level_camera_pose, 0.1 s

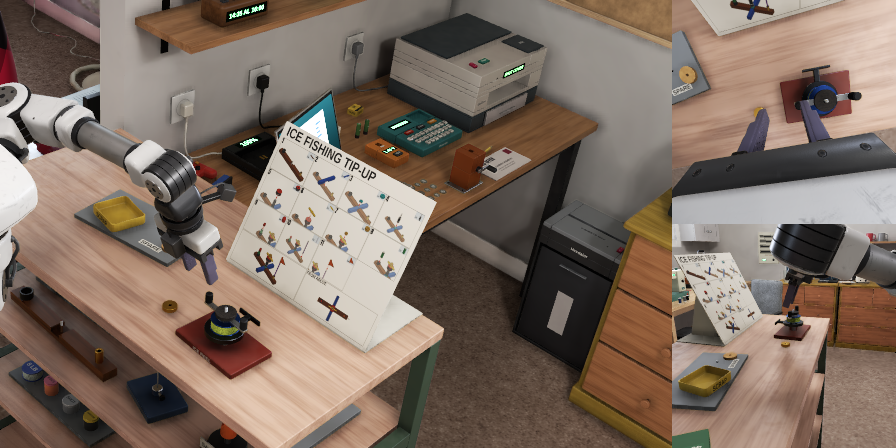R -103 1038 1394, 24 94 23, 75 -3 -66, 44. Camera 1959, 7 55 83, 99 -13 0
R474759599524594523575497434044

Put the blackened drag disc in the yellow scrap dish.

R483760591532591527567499425044
